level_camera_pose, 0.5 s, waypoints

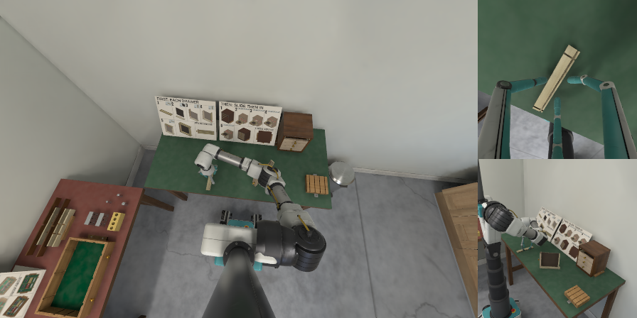R -191 1156 365, 0 100 0, 99 0 -12, 51, tips 0 -32 199, 27 16 200, -27 16 199. Base. Camera 1181, 0 92 40, 100 0 0
R452789341500600500599500488051t500500500i500500500m500500500 B500500500

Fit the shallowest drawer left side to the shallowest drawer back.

R452792341500600500599500488051m500500501
